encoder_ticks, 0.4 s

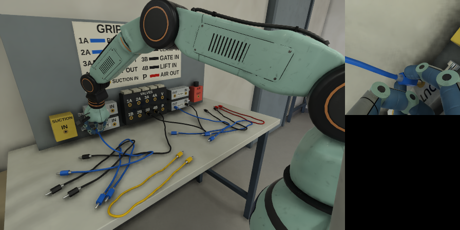R joints -18 59 58 -14 37 28, 699 204 51, 36 0 -93, 93 0 36, 20, tips 0 27 99, 13 4 143, -12 3 143. Torso joints 281. Base. Camera -57 398 413, 72 -59 -37, -63 -77 -1
1844,2714,2710,1885,2468,2363,20,0,27,99,13,4,143,-12,3,143,281,0,0,2048

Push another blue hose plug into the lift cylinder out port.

1847,2722,2698,1889,2471,2357,5,0,27,99,-2,2,136,2,1,135,281,0,0,2048
